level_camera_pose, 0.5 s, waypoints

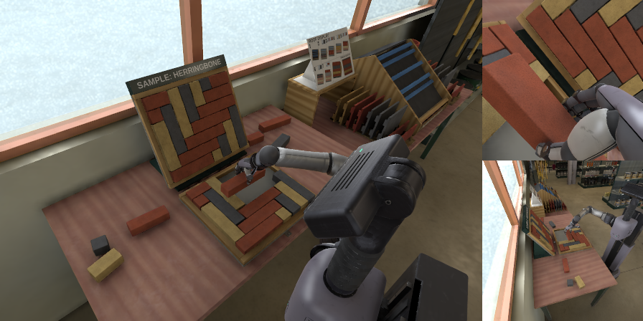R 55 801 800, 0 100 0, -67 0 74, 43, tips 13 12 104, 17 67 105, 3 67 106, -11 68 102. Base. Camera 1720, 4 66 75, 100 -6 0
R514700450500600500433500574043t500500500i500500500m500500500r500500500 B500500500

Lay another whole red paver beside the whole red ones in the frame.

R528699457500600500432500573028t499530492i501482497m500490498r500495499
